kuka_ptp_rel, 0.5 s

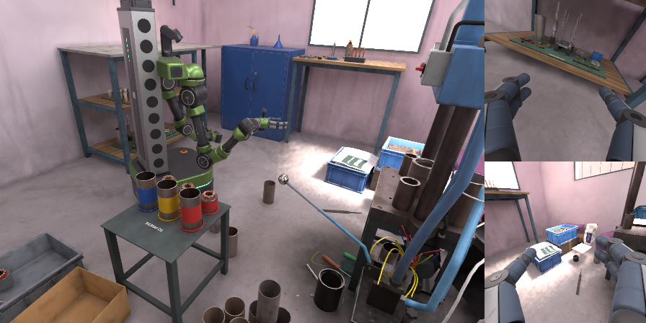R joints 58 6 135 78 -83 52, 486 -506 619, 93 -36 -2, -36 -93 2, 90, tips 0 -54 145, 12 53 147, -12 53 146. L joints 7 14 57 -90 -82 -144, 433 489 211, -60 77 -22, 75 63 19, 106, tips 0 62 145, 12 -61 147, -12 -61 146. Torso joints 10. Base. Camera -574 -1615 1119, 52 73 -45, 82 -57 4

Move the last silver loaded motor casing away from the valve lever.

R: GRIP(90.1)
L: GRIP(105.8)
SET_base({forward 0.0, left 0.0, turn_left 2.16})
